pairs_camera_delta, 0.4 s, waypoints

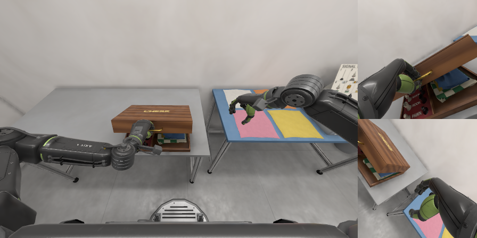R 254 -11 510, 0 65 76, -40 -70 60, 51, tips 15 14 124, 24 80 125, 7 80 126, -10 40 66, -21 39 59. L -133 59 582, 13 23 97, 0 97 -23, 0, tips 15 -44 123, 22 -52 125, 5 -49 123, -10 -43 56, -22 -42 51. Base. Head 0 49. Camera 661, 0 -66 -75

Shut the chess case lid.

R: position x=+0 y=+0 z=-1 rotation rx=+0.0 ry=+0.0 rz=+0.0 grip=+1 thumb thumb_x=+0 thumb_y=+0 thumb_z=+0 index index_x=+0 index_y=-1 index_z=+0 middle middle_x=+0 middle_y=+0 middle_z=+0 ring ring_x=+0 ring_y=+0 ring_z=-1 little little_x=+0 little_y=+0 little_z=+0 | L: position x=+0 y=+34 z=+10 rotation rx=+0.5 ry=-0.4 rz=+0.4 thumb thumb_x=+2 thumb_y=-18 thumb_z=-8 index index_x=-2 index_y=+14 index_z=-6 middle middle_x=+0 middle_y=+6 middle_z=-3 ring ring_x=+0 ring_y=+0 ring_z=+0 little little_x=+1 little_y=+0 little_z=+0 | base forward=+0 left=+0 turn_left=+0.0
